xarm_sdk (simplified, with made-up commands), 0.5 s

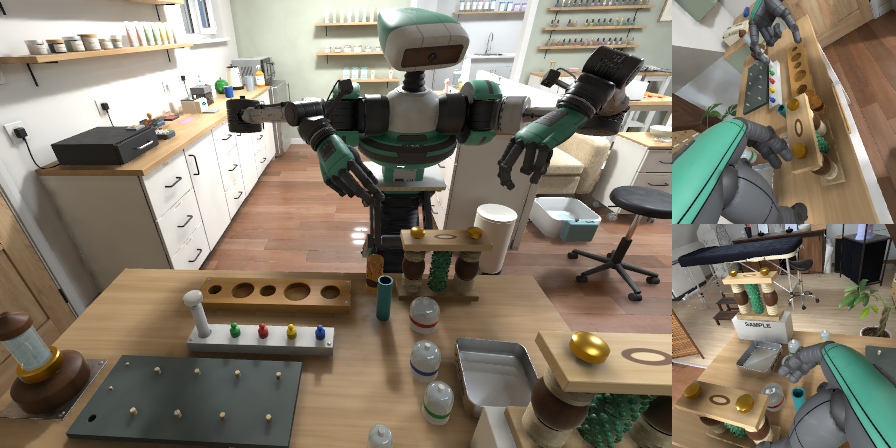R 503 -143 251, 1 71 -71, 100 -1 1, 72, tips 15 3 124, 24 90 126, 7 90 125, -10 40 66, -21 39 59. L 503 145 269, 1 1 -100, -27 96 0, 46, tips 15 -16 124, 24 -77 126, 6 -77 126, -10 -40 66, -21 -39 59. Base. Camera 1111 -194 530, -86 -4 -51, -3 100 -2
right.set_servo_cartesian([503.0, -143.0, 251.3, 179.6, -44.8, 89.6])
right.set_gripper_position(637)
right.move_thumb(14.9, 3.3, 124.4)
right.move_index(23.6, 90.2, 125.6)
right.move_middle(6.9, 90.3, 125.0)
right.move_ring(-9.7, 40.5, 66.2)
right.move_little(-21.3, 38.6, 59.3)
left.set_servo_cartesian([502.6, 144.7, 268.6, 179.8, 0.4, -164.1])
left.set_gripper_position(403)
left.move_thumb(15.3, -16.4, 124.5)
left.move_index(23.9, -76.7, 125.5)
left.move_middle(5.8, -77.1, 125.6)
left.move_ring(-10.3, -40.2, 65.7)
left.move_little(-21.3, -39.4, 59.2)
base.move(0.0, 0.0, 0.0)

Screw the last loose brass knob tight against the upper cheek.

finish()
